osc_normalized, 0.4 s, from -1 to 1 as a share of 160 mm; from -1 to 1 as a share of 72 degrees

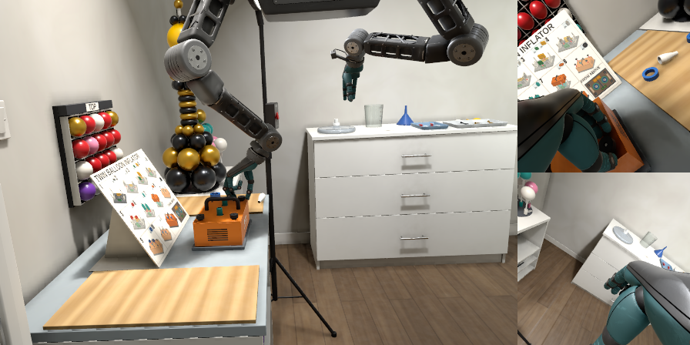R 370 -139 394, 0 0 -100, 100 -1 0, 96, tips 15 -12 123, 21 106 124, 4 106 125, -13 107 122. L 69 265 105, -1 0 -100, -7 -100 0, 30, tips 15 -24 125, 24 -70 125, 6 -69 126, -10 -40 66. Base. Camera -1239 100 476, 97 7 -22, 6 -100 -6

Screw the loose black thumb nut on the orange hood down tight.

[0.000, 0.000, 0.000, 0.000, 0.000, 0.000, -1.00, 0.000, 0.000, 0.000, 0.000, 0.000, 0.000, 0.000, 0.000, 0.000, 0.000, 0.000, 0.000, -0.012, 0.001, 0.002, 0.004, 0.002, 0.645, 0.52, -0.001, -0.041, 0.000, 0.000, 0.031, 0.000, 0.000, 0.037, 0.000, 0.000, 0.000, 0.000, 0.000, 0.000, 0.000]
